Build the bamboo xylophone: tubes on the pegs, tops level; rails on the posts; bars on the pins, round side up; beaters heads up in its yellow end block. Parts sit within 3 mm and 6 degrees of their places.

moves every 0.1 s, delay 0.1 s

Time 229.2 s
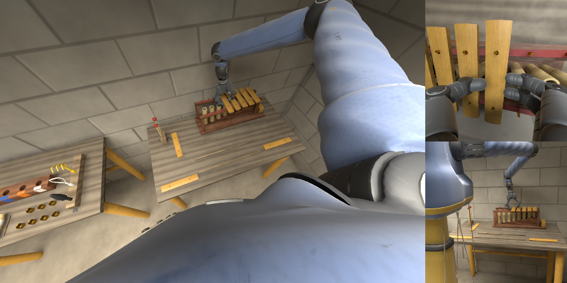C558 R521679444516599506407517466032t500471659i515525659m485525660e585539386 E484558

R500500498t500510495i500494498m500494498
Rt500503498i500498499m500498499
Rt500499500i500501500m500501500
Rt500498500i500502500m500502500
Rt500496500i500504500m500504500
Rt500495500i500505500m500505500
Rt500495500i500505500m500505500
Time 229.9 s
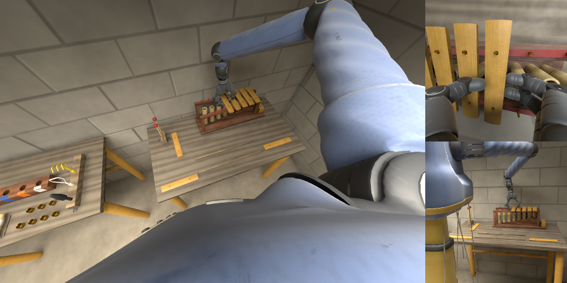C558 R521679444516599506407517466037t500468659i515528659m485528659e585539386 E484558

hold
Ri500502501
hold
Rt500499501
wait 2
R499492499t500496503i500503501m500503502
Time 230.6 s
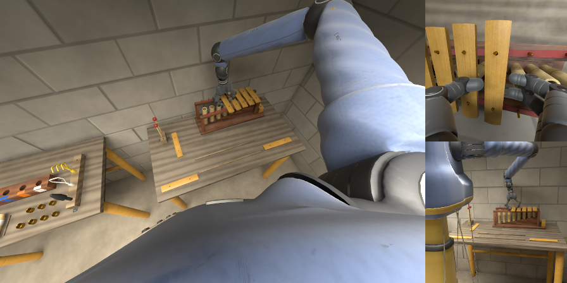C558 R521679444516599506407517466044t500465658i515533660m485532660e585539386 E484558

R498486498
R491484494t500498502e494491501
R483486487e490493502
R471487480t500501499e485496503
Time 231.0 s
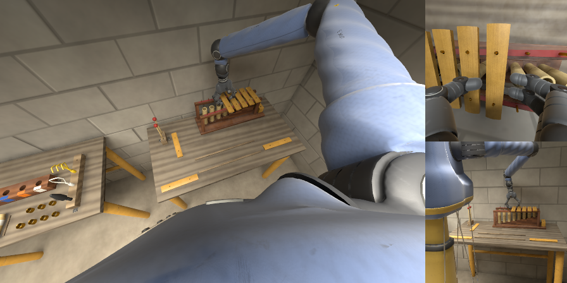C558 R518674442515599506407517466050t500462661i515535661m485535661e584535386 E484558

R462488476
R455490473
R454491472
R453493471499500501500e470500505
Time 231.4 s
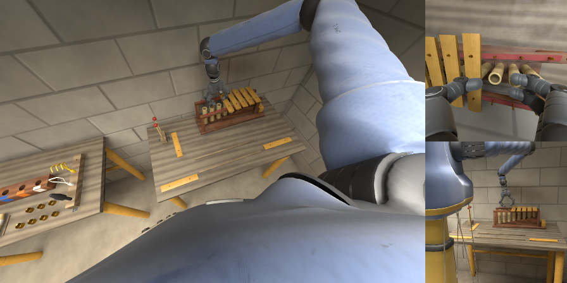C558 R502669432515599506407517466049t500463660i515535661m485535662e574533388 E484558

R453494472
R453496471499500501500
R454500470499500501500
R456503470499500502500e471510503
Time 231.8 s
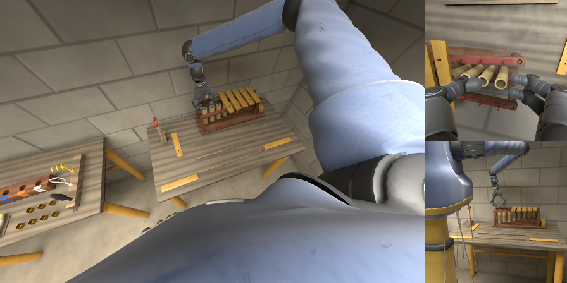C558 R483668420514599505407515466049t500463660i515535661m485535662e561534390 E484558

R458508467e470510502
R460514466500499502500e469513501
R462519465
R464521468499500502500
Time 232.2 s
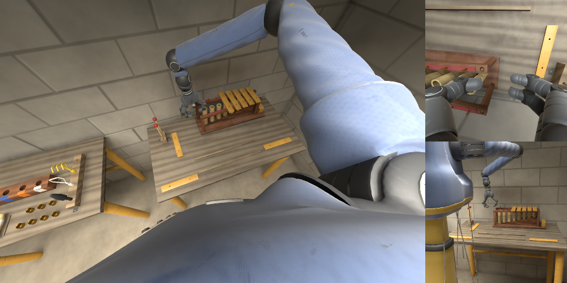C558 R465673407512599505407513466049t500463660i515535661m485535662e548539390 E484558

R466528468499500502500
R467530471
R466532471500500502500
R467532473e471527495
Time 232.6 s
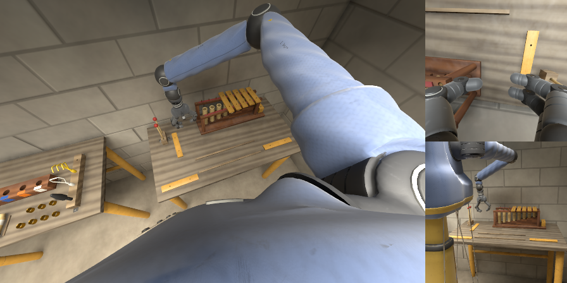C558 R450686394510599504407511466049t500463660i515535661m485535662e535552389 E484558

R468534474499499502500e468528493
R470535476e472529492
R473536479500500502500e474530491
R479537483
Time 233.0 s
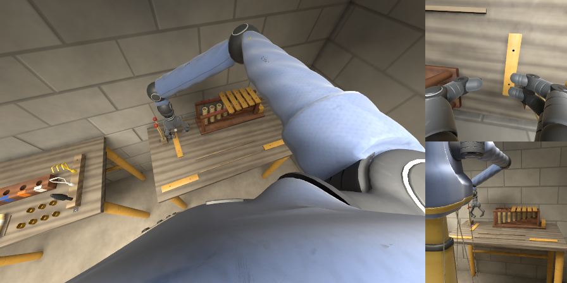C558 R437701384509600503407509465049t500463660i515535661m485535662e522563386 E484558

R486532489
R492528493
R496521496
R499513498500500501500
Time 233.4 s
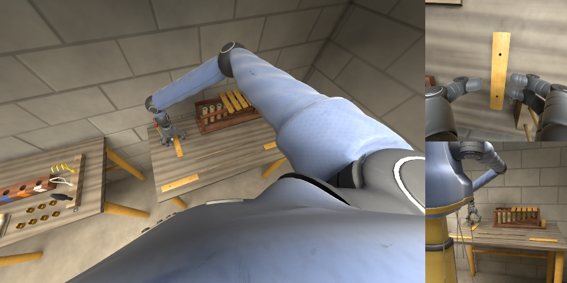C558 R432715380508600503407508465049t500463660i515535661m485535662e517573383 E484558

R500508500
R500504500
R500502499
hold
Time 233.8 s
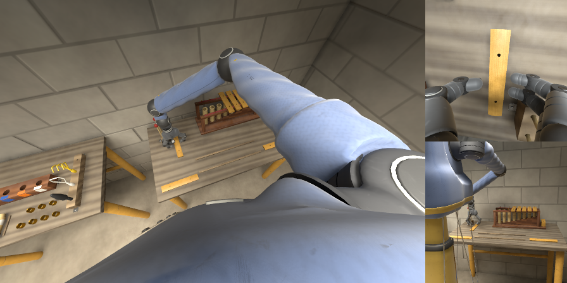C558 R432719380507600502407508465049t500463660i515535661m485535662e517575383 E484558

hold
hold
R499505498t500502500i500499500
R499512498t500505499i500497499m500497499
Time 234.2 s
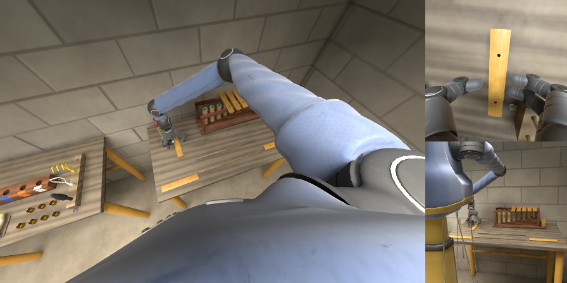C558 R432720380507600503407507465049t500463660i515535661m485535662e517576382 E484558

R499516498t500502500i500499500m500499500e495510496
R499514500t500504499i500496499m500497499
R499512499t500506497i500495498m500495498
R500508498t500508496i500493497m500493497
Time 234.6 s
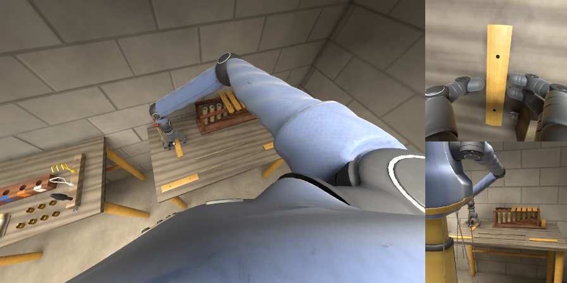C558 R432726380507600502407508465041t500468659i515532660m485532661e515579381 E484558

Rt500497500i500502500m500502500
Rt500494502
Rt500492502i500505501m500505501
Rt500497501i500505502m500505502
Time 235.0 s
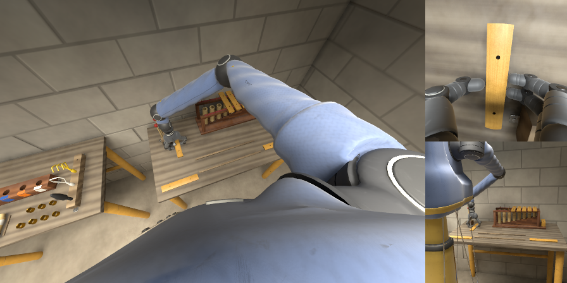C558 R432727380507600503406507465043t500465659i515531659m485531659e515580381 E484558

Rt500503500i500498502m500498502
Ri500497501m500496501
Ri500496501
Rt500506500i500495500m500495500
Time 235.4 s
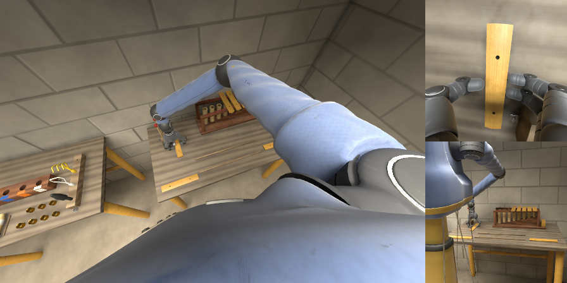C558 R431727380506600502407507465039t500468659i515530660m485529660e515580381 E484558

Rm500495500
Rt500499500i500499501m500499501
Rt500503498i500497499m500497499
Rt500508496i500493497m500493497
Rt500512494i500491496m500491496
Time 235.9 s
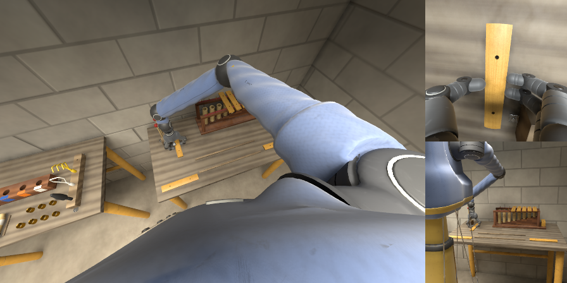C558 R432727380507600502407507465035t500470658i515527659m485527659e515580381 E484558

Rt500511495
Rt500512495i500490497m500490497
Rt500511496
hold
hold
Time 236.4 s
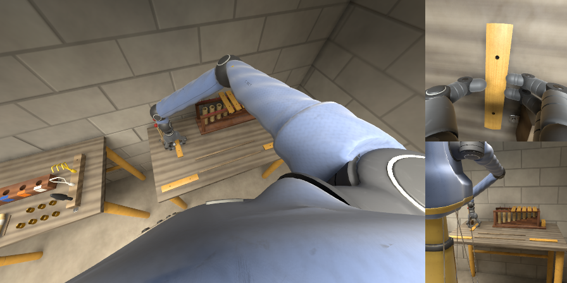C558 R432727380507600503407507465033t500471658i515526659m485526659e515580381 E484558

R500498499
R500495499
R500492499
R500489499
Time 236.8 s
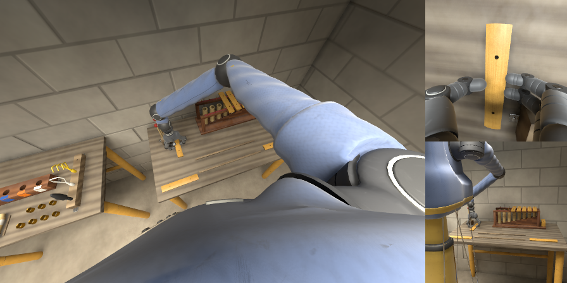C558 R432726380507600503407508465032t500470659i515525659m485525659e516579381 E484558

R500482499
R502475500
R506467505e509476508
R512461509500500499500
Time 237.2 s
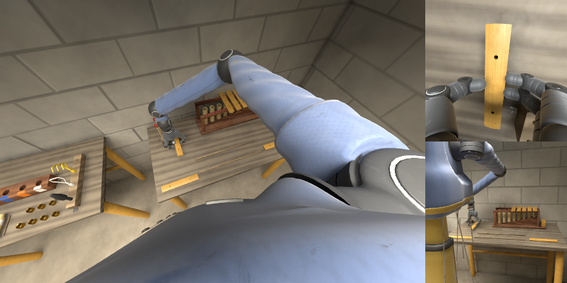C558 R433718380507600503407507465032t500470659i515525659m485525659e519572384 E484558

R518455514
R522454519500500498500
R526454524
R526457525500500498500e524468507
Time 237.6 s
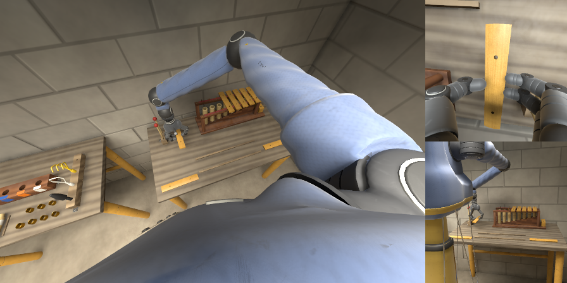C558 R441699387508600504407509465032t500470659i515525659m485525659e530558388 E484558

R529459527501500498500e526468506
R531461528501500498500e526471505
R534465528500501498500e530475504
R536467529500501498500e530476502
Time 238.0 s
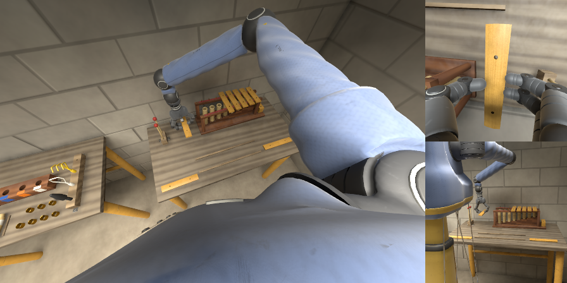C558 R454683399510599505407511465032t500470659i515525659m485525659e542545390 E484558

R539471528500500498500t500513494i500493498m500493498
R540473528501500498500
R543478528501500498500
R543482528500500498500e530487498
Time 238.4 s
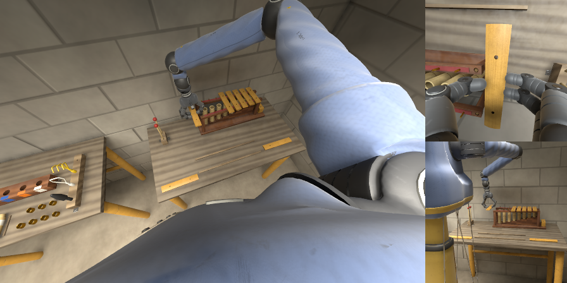C558 R471671412512599505407513466032t500471659i515525659m485525660e558537390 E484558

R546488528500500498500e531488497
R547493527501501498500
R548497528501501498500
R545499527501500498500
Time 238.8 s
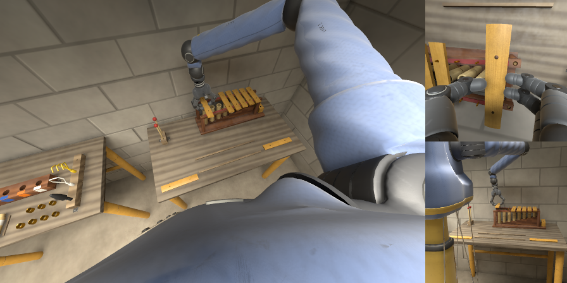C558 R491667425514599505407515466032t500471659i515526659m485526660e572532388 E484558

R540501524e520502497
R532502521e517501497
R522503515e511502498
R514504509e506504499
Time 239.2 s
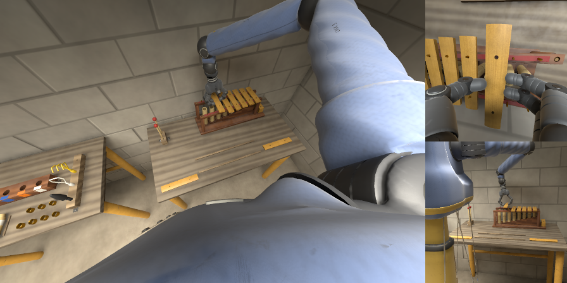C558 R507668435515599506407516466032t500471659i515526659m485525660e580532387 E484558

R506505503e499508501
R501505500
R499504499
R499502498
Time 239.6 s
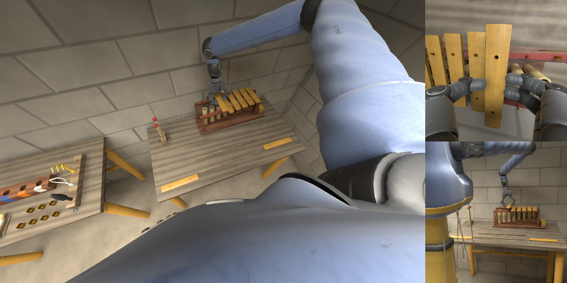C558 R510672437515599506407516466032t500471659i515526659m485526660e580535387 E484558

hold
hold
hold
R498501499
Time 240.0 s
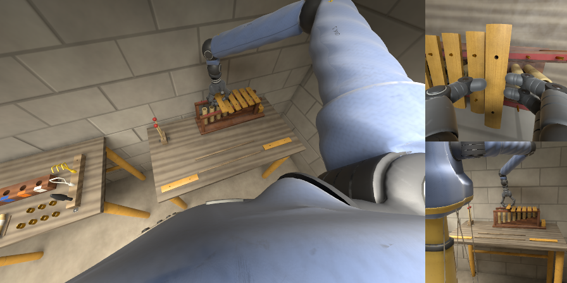C558 R510672437515599506407517466032t500471659i515526659m485526660e580535387 E484558

R496504498
R497505498
R498505498
R499508498
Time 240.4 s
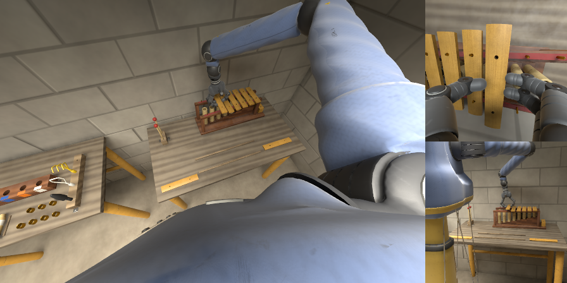C558 R509675437516599506407517466032t500471659i515526660m485526660e579536387 E484558

R500510498
R500509498
R499505499
R499501499
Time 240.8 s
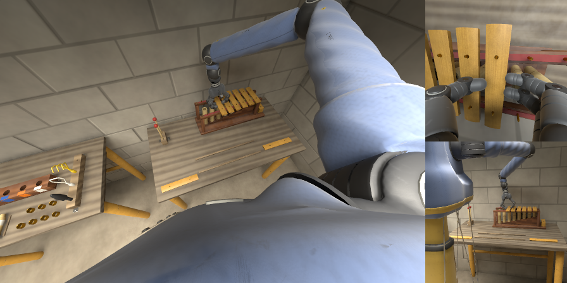C558 R509679437516599506407517466032t500471659i515526660m485526660e578539387 E484558

R499500499
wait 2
Rt500506497i500496499m500496499
Rt500499500i500499500m500499500
Rt500498500i500501500m500501500
Rt500497500i500503500m500503500
Rt500496500i500505500m500505500
Rt500495500i500506500m500506500
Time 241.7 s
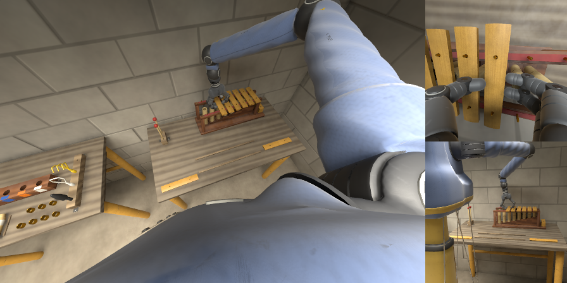C558 R509679437516599506407517466036t500469659i515527660m485527660e578539388 E484558

hold
hold
hold
hold
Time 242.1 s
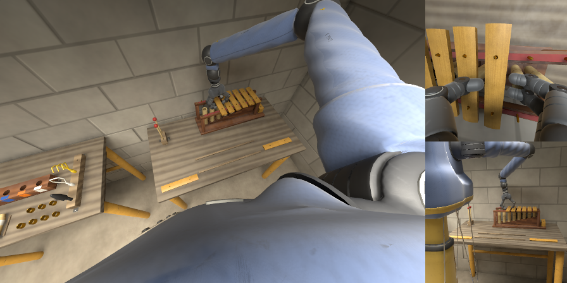C558 R509679437516599506407517466044t500465658i515532660m485532660e578539388 E484558

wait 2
R500492498t500495503i500503502m500503502
R501484498500499500500
R505478496500496500500t500498502e509485497
R511476492500494500500t500501500
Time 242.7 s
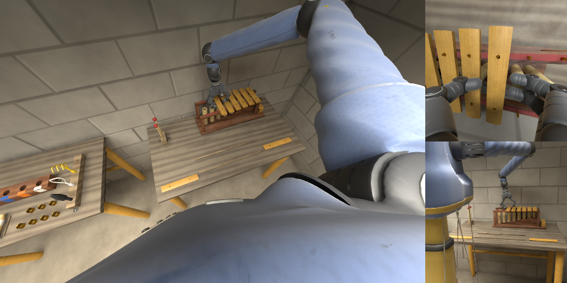C558 R510674436515599507408517464051t500461661i515535661m485535662e581535387 E484558

R522477487499492500500
R532481483499489501500
R541489478499486501500
R546496476499485500500
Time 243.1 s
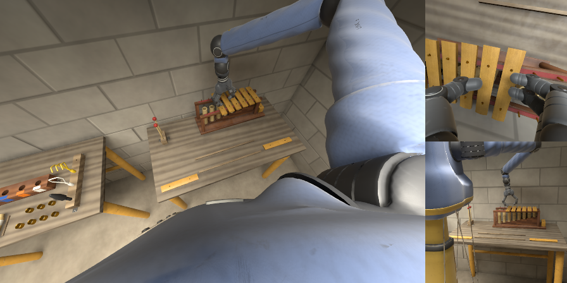C558 R523666430513599508415516449050t500463660i515535662m485535662e597528382 E484558

R547503475499483500500e550497480
R546508475499483501500e550503478
R545512475499482501500e555517474
R543516476499482501500e554526472
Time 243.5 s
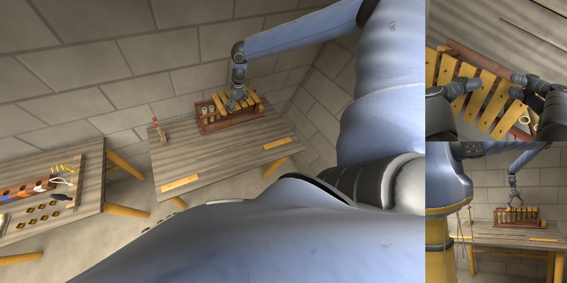C558 R543670420509599511431514429050t500463660i515535662m485535662e620530372 E484558

R542519477499482500500e552532470
R541520477499482500500
R540522478499482500500
R538523479499482501500
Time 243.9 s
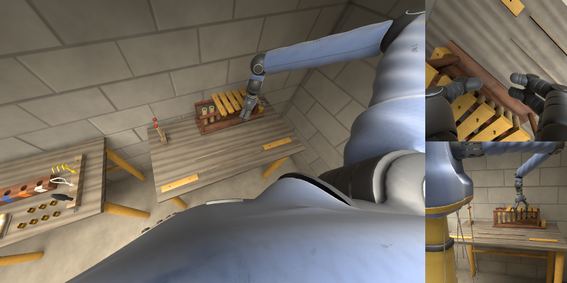C558 R560680411506599511452513413050t500463660i515535662m485535662e639541359 E484558

R537524478499482501500e536519468
R538526478499482500500e536522467
R537526480499482500500
R538525481499481500500
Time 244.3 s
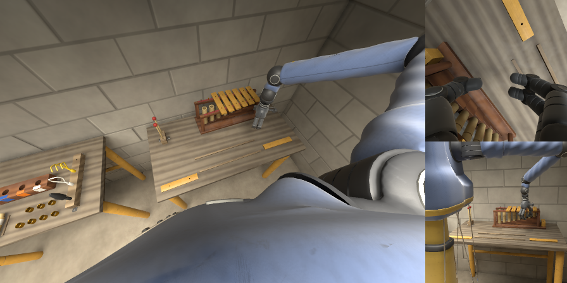C558 R576690402502599510478511403050t500463660i515535662m485535662e653547346 E484558

R539528481499481500500
R541527481499482500500
R542527481499483500500
R541527481500483500500
